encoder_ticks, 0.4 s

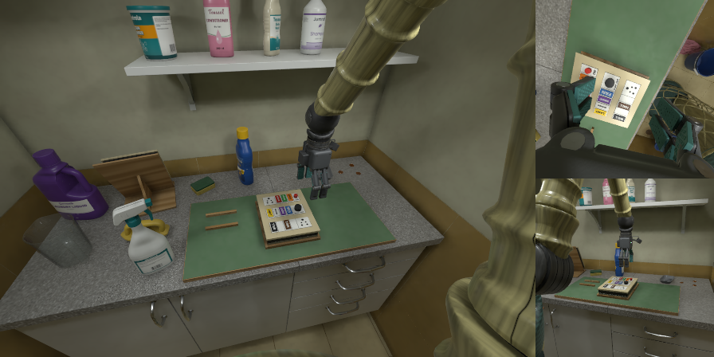R joints 157 8 -5 120 -7 -37 88, 617 -301 210, -1 1 -100, -100 0 1, 95. Torso joints 667. Base. Head -15 38. Camera 135 -24 658, 76 -21 -61, -27 -96 0
3838,2135,1991,3416,1965,1625,3053,95,667,0,0,2048,1873,2478

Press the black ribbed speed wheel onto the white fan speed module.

3840,2135,1991,3417,1965,1623,3053,95,667,0,0,2048,1873,2478
